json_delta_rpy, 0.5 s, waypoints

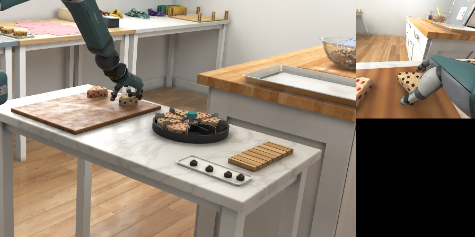R 775 -125 37, 40 36 -84, 66 -75 0, 58, tips 15 -2 125, 15 97 126, 6 44 74. Base. Camera -882 -834 534, 91 28 -30, 32 -94 8

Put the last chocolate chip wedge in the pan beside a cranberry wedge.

{"arm": {"position": {"x": -0.6, "y": -0.1, "z": -0.1}, "rotation": {"roll": 0.1, "pitch": 0.0, "yaw": 0.1}, "grip": 0.43, "thumb": {"thumb_x": 0.0, "thumb_y": 11.0, "thumb_z": 0.0}, "index": {"index_x": 0.0, "index_y": -11.9, "index_z": 0.1}, "middle": {"middle_x": 0.0, "middle_y": 0.0, "middle_z": 0.1}}}
